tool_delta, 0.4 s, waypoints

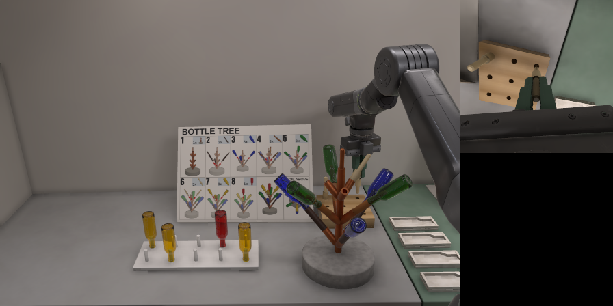R 367 592 1254, 0 100 0, 97 0 25, 9. Base. Camera 712, -2 37 93, 100 5 0

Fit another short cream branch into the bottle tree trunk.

R418472371492523480491 B500500500
